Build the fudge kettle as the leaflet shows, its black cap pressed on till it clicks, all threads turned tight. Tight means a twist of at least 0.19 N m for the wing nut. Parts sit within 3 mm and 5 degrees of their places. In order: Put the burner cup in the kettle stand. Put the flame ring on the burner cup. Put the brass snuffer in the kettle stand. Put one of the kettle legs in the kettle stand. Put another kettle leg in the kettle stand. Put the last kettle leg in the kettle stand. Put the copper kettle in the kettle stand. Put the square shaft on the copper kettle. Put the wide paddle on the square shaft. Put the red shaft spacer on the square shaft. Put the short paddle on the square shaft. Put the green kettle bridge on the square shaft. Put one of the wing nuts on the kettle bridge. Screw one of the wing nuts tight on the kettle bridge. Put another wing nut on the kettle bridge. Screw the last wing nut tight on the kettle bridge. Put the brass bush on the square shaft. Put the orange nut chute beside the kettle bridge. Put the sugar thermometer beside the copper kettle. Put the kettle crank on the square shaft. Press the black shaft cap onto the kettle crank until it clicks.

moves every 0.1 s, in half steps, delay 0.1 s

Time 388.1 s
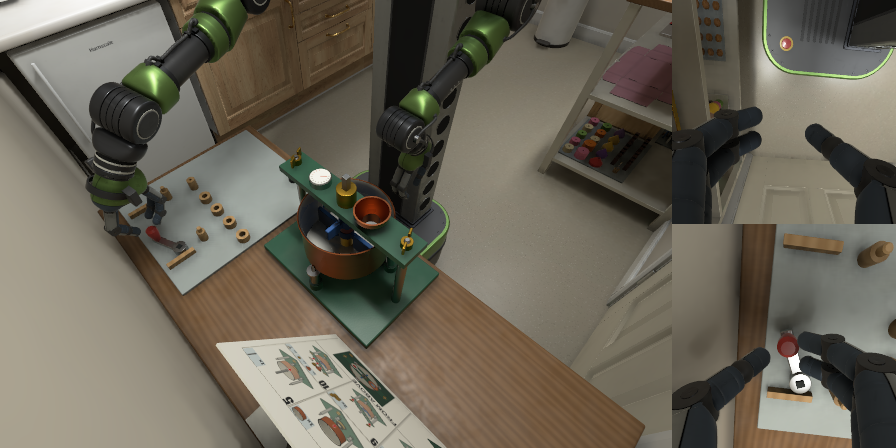C553 R399638354488599508556500583023t500480645i512520647m488520646e450565442 L539675408500600500573500568036t500527646i512474647m488474647e583581449

R501536502
R501520502
hold
hold
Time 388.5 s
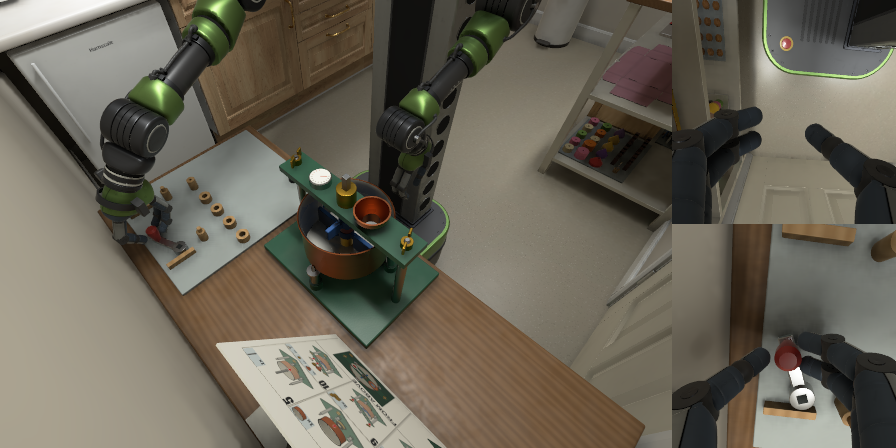C553 R399644354488599508556500583023t500480645i512520647m488520646e449563440 L539675408500600500573500568036t500527646i512474647m488474647e583581449

hold
Rt500503500i500496500m500497500
Rt500504500i500495500m500496500
Ri500495500m500496500
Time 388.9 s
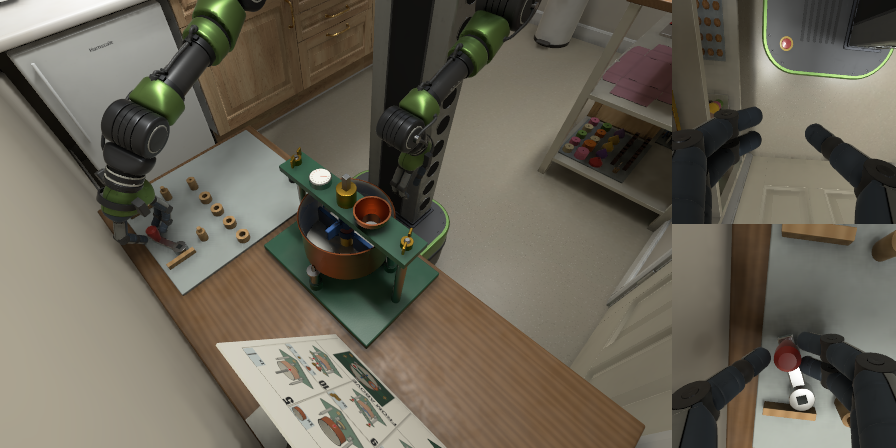C553 R399645354488599508556500583021t500481645i512518647m488519646e449563440 L539675408500600500573500568036t500527646i512474647m488474647e583581449

Rt500504500i500495500m500496500
Rt500501500m500496500
Rt500508497i500493497m500494498
Rt500518492i500486494m500487495
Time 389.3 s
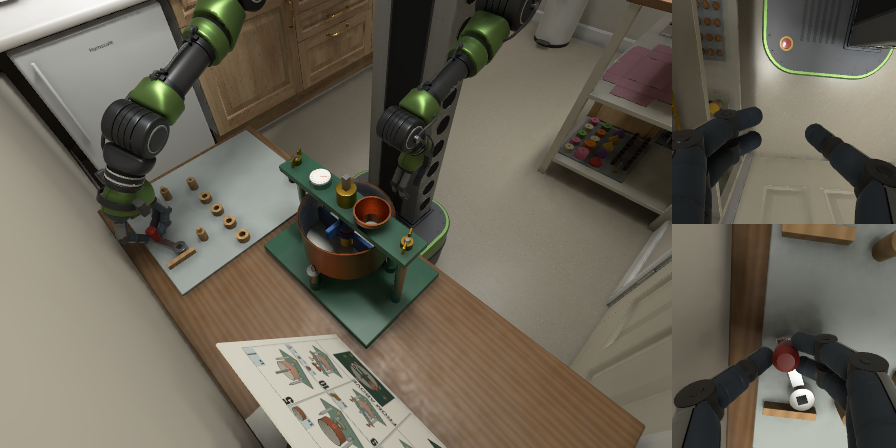C553 R399645354488599508556500583015t500483645i512515647m488515647e449563440 L539675408500600500573500568036t500527646i512474647m488474647e583581449

Rt500525487i500481491m500482492
R501494502
R504474502i500481491m500481491
R513450502i500480491
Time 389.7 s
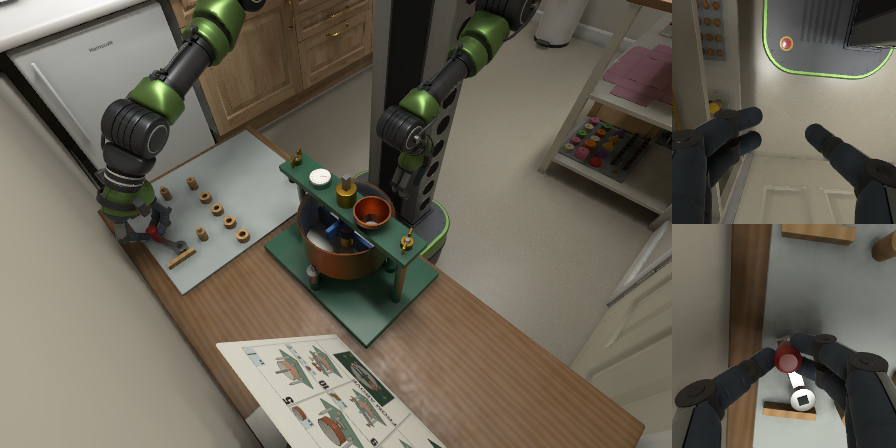C553 R399644354488599508556500583011t500486644i512514646m488515646e449563440 L539675408500600500573500568036t500527646i512474647m488474647e583581449

R540430500500504500500t500522489
R568418499500508500500
R594416498500512500500
R605418498500514500500
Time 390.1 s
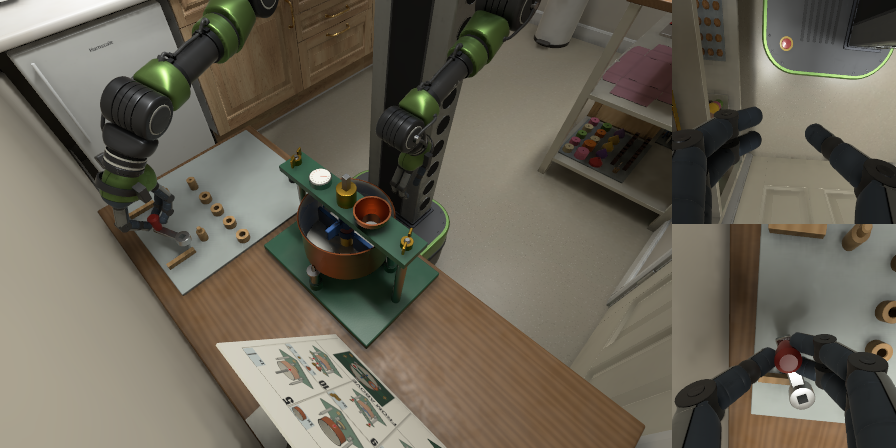C553 R406633354488599508558500581010t500486644i512513646m488514646e454568443 L539675408500600500573500568036t500527646i512474647m488474647e583581449

R611420499500516500500
R611422499502516499500
R609422497502514499500
R609422497502514499500
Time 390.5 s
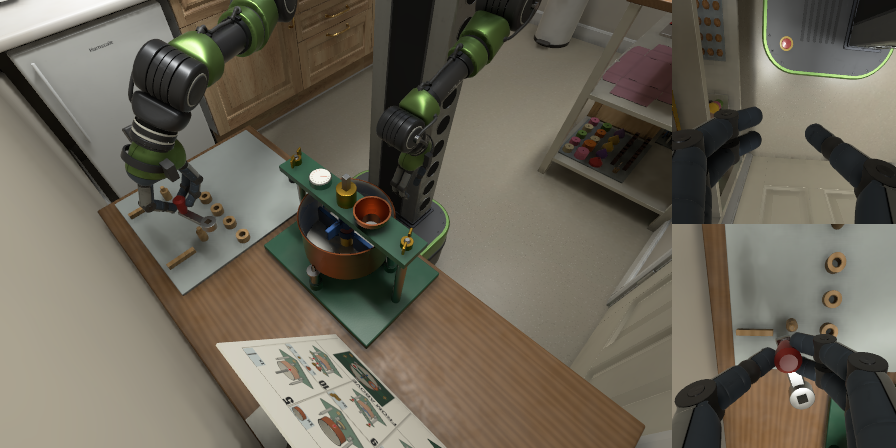C553 R425620353489599509565500576010t500486644i512513646m488514646e462572445 L540675408500600500573500568036t500527646i512474647m488474647e583581449

R611422496500514500500
R609422497500514500500
R609422497500512500500
R611420499502512499500
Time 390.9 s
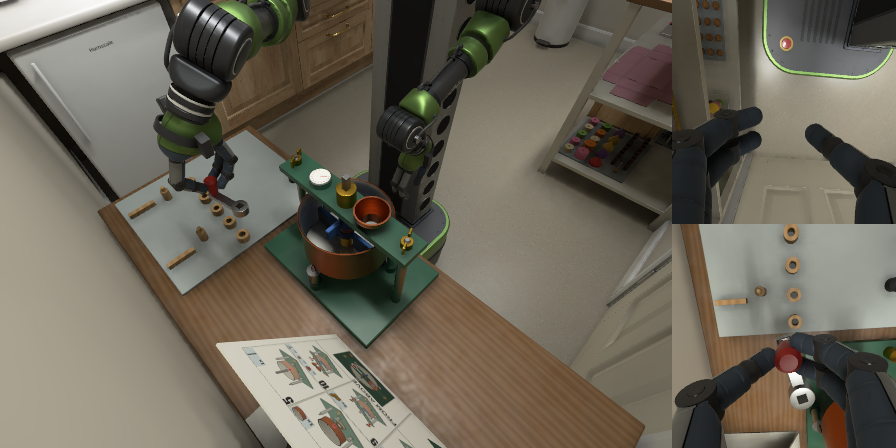C553 R444607352490599509571501570010t500486644i512513646m488514646e470571443 L540675408500600500573500568036t500527646i512474647m488474647e583581449

R611422499502512499500
R611420499500512500500
R611422499500512500500
R609422497500512500500
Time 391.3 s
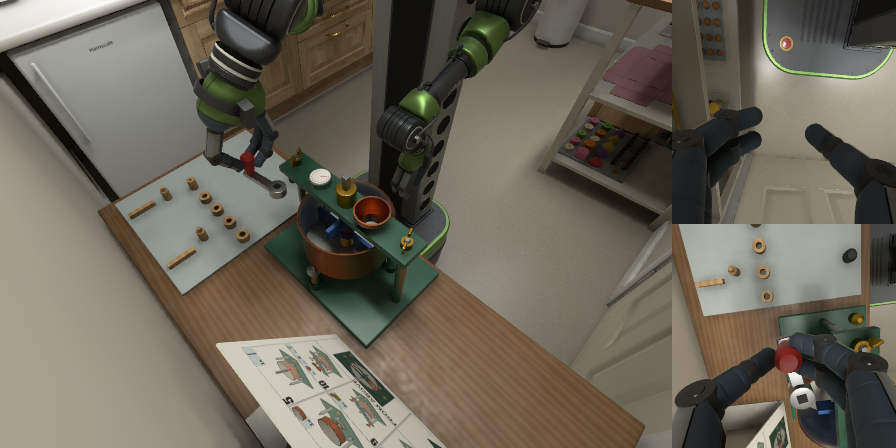C553 R463593351490599510576501565010t500486644i512513646m488514646e478568439 L540675408500600500573500568036t500527646i512474647m488474647e583581449

R609424497502512499500
R605428498502512499500
R588456500502510499500
R565486501
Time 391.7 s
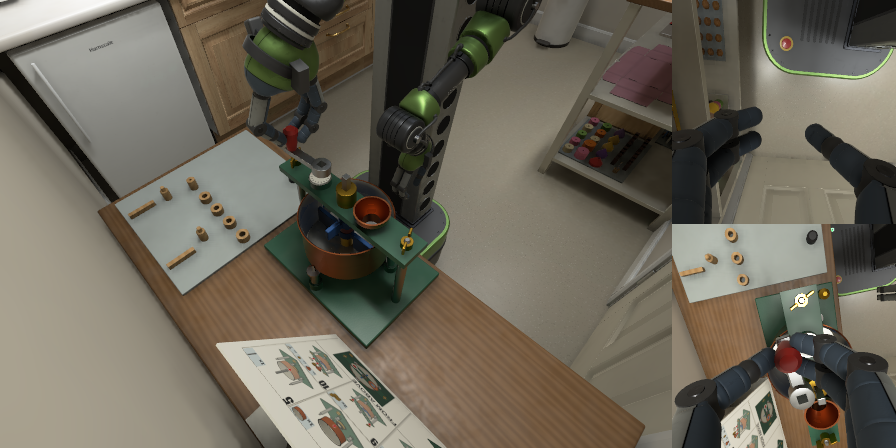C553 R481581350491599511580500560010t500486644i512513646m488514646e487562433 L540675408500600500573500568036t500527646i512474647m488474647e583581449

R537504502500504500500
Rt500521490m500480491
hold
R500500503
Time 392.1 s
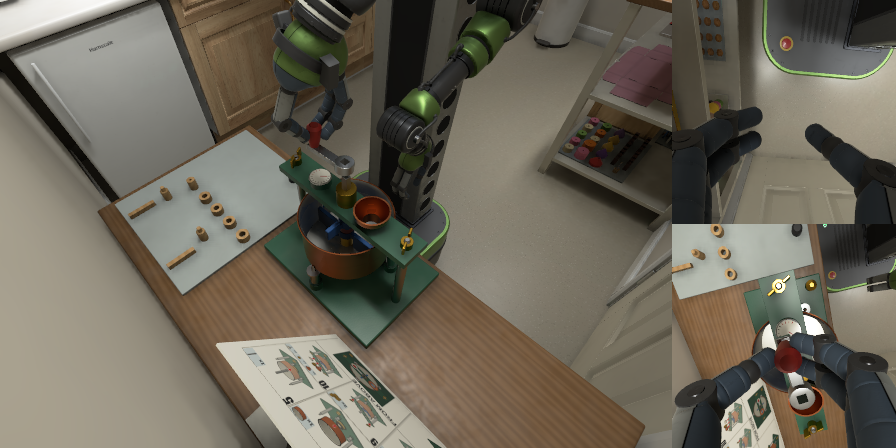C553 R488581350491599512582500558010t500486644i512513646m488514646e491559432 L540675408500600500573500568036t500527646i512474647m488474647e583581449

hold
hold
R500508506502502493500
R497516508502504487500
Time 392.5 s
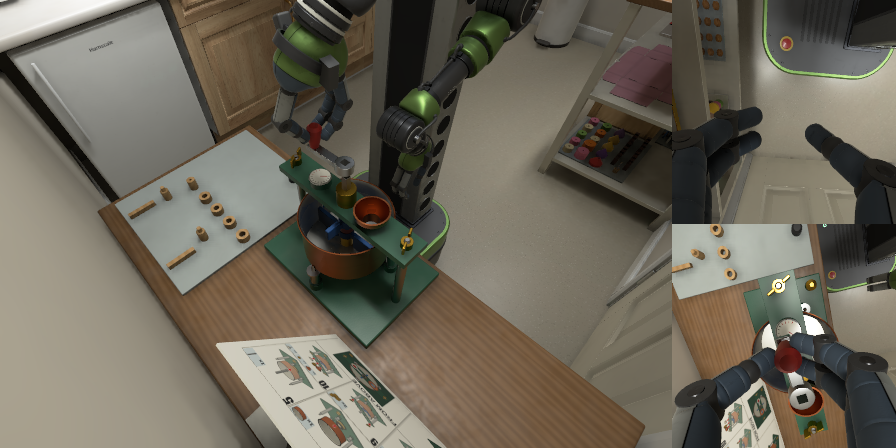C553 R488581350492599512582500558010t500486644i512513646m488514646e491559432 L540675408500600500573500568036t500527646i512474647m488474647e583581449

R495520507502504487500
R497518505
R498516504
R501516504
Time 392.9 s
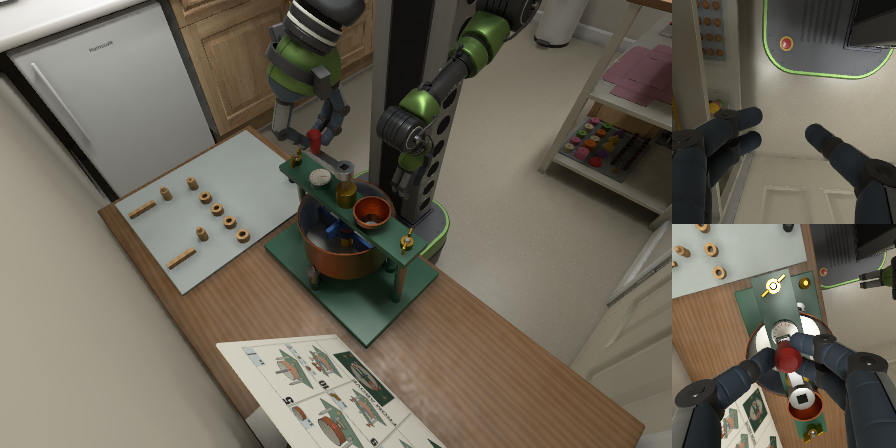C553 R487585351498599513583494556010t500486644i512513646m488514646e489560432 L539675408500600500573500568036t500527646i512474647m488474647e583581449

R501522504500502500500
R501528504500504500500
R500528506500506500500
R500524506500506500500
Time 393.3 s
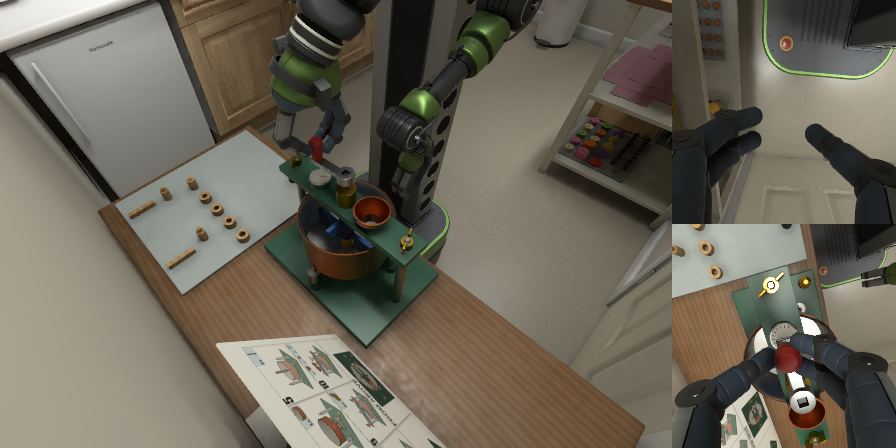C553 R488589351498599513583494555010t500486644i512513646m488514646e489561433 L540675408500600500573500568036t500527646i512474647m488474647e583581449

R500514506
hold
hold
hold
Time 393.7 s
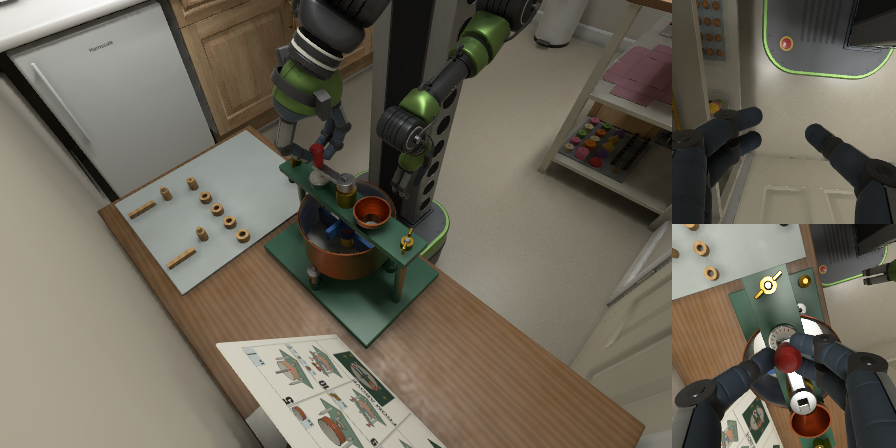C553 R488592351499599513585494553010t500486644i512513646m488514646e489562434 L540675408500600500573500568036t500527646i512474647m488474647e583581449

R498488504
R498478504
R498468504
R498468504
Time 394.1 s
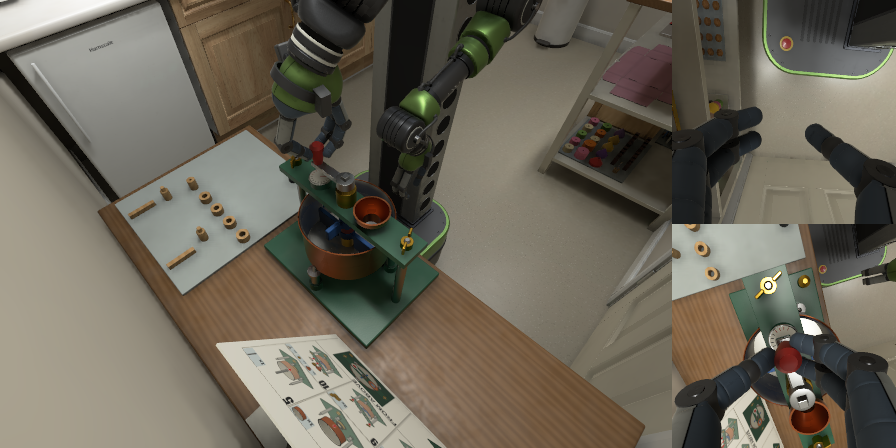C553 R488590351499599513585494553010t500486644i512513646m488514646e489562434 L540675408500600500573500568036t500527646i512474647m488474647e583581449

R498476504
hold
hold
hold
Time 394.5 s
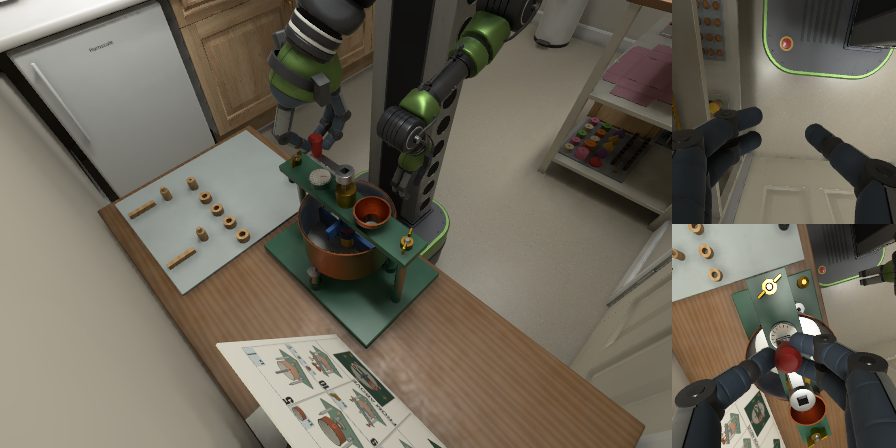C553 R488586351499599513585494553010t500486644i512513646m488514646e489561433 L540675408500600500573500568036t500527646i512474647m488474647e583581449

hold
R501510504502502499500
R501520504504502499500
R500526503506502498500t500520491i500479490m500480490
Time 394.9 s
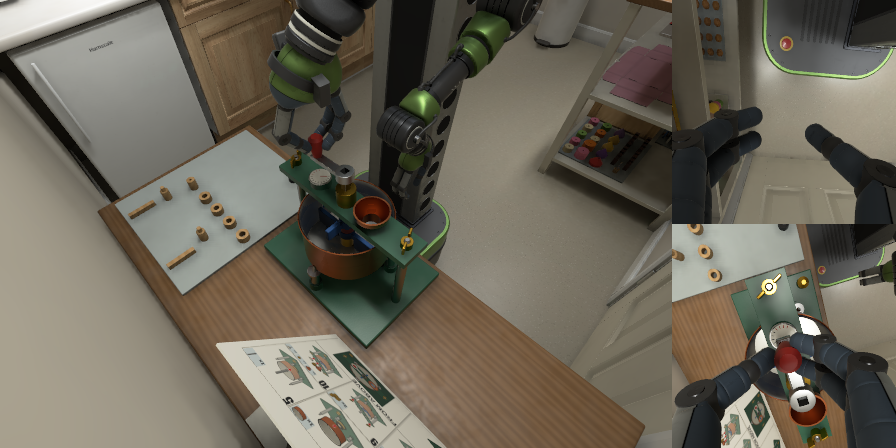C553 R488587351499599514585494552010t500486644i512513646m488514646e489561433 L540675408500600500573500568036t500527646i512474647m488474647e583581449

R500524503504502499500
R500514503503502500500
hold
hold
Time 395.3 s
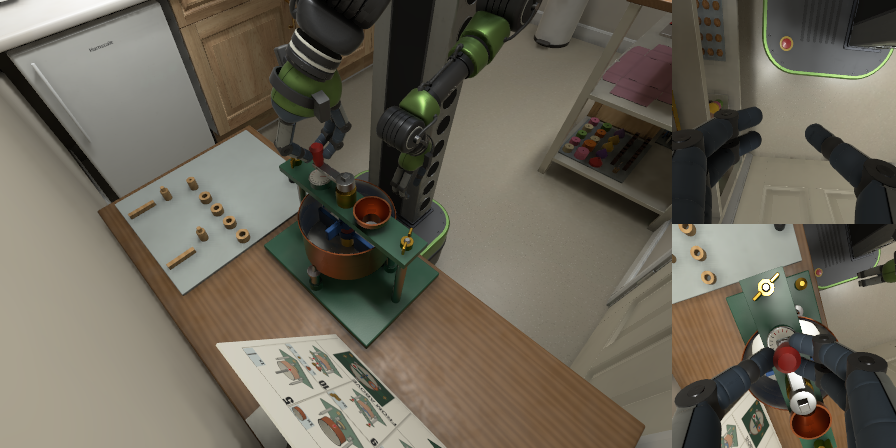C553 R488591351500599517585492551010t500486644i512513646m488514645e489560432 L540675408500600500573500568036t500527646i512474647m488474647e583581449

hold
R500488503
R500478503
R500470503
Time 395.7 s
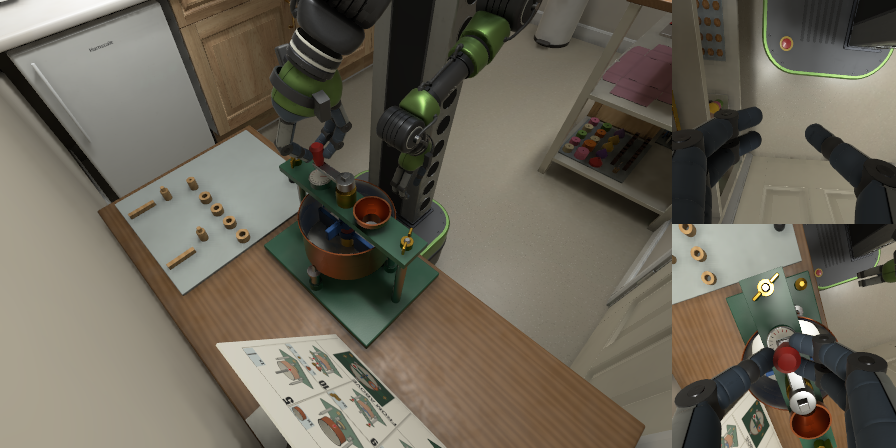C553 R488591351500599517585492551010t500486644i512513646m488514645e489560432 L540675408500600500573500568036t500527646i512474647m488474647e583581449

R498470504
R498476504
hold
hold
